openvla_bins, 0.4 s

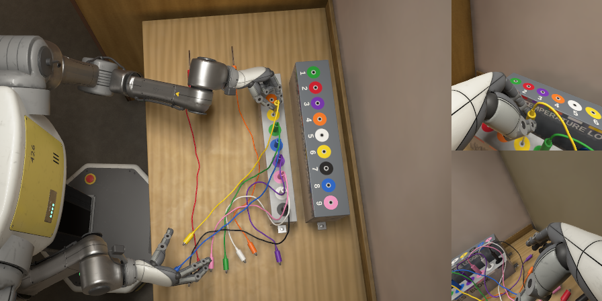R -97 246 1225, 56 -52 65, 76 63 -16, 104, tips 9 -10 133, 25 112 135, 7 113 135, -11 113 131. L 138 -136 1349, 53 65 55, -71 69 -12, 2, tips 16 -38 134, 17 -63 136, 7 -48 68, -11 -46 60. Base. Camera 1460, -1 -24 -97

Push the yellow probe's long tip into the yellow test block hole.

128 128 128 128 128 128 255 128 128 128 128 128 128 128 128 128 128 128 128 128 133 146 128 128 128 1 128 126 127 128 130 127 128 128 128 128 128 128 128 128 128
